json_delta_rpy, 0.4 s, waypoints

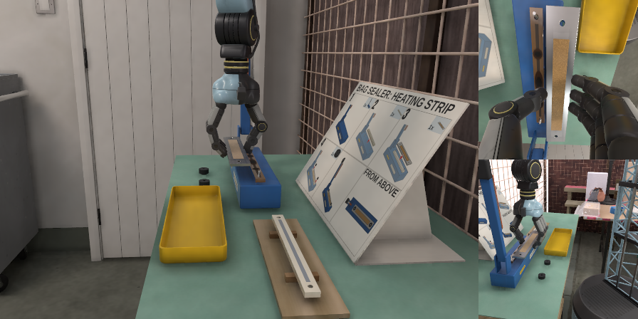R 656 15 868, 0 0 -100, -76 65 0, 40, tips 0 -32 175, 30 31 178, 0 31 178, -30 31 178. Camera -19 -658 1094, 69 67 -27, 70 -71 2

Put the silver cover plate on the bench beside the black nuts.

{"arm": {"position": {"x": -14.6, "y": 89.8, "z": -11.2}, "rotation": {"roll": -0.1, "pitch": 0.1, "yaw": 0.0}, "grip": 0.16, "thumb": {"thumb_x": 0.0, "thumb_y": 17.7, "thumb_z": -5.5}, "index": {"index_x": 0.0, "index_y": -11.9, "index_z": -3.0}, "middle": {"middle_x": 0.0, "middle_y": -10.5, "middle_z": -2.5}, "ring": {"ring_x": 0.0, "ring_y": -10.4, "ring_z": -2.5}}}
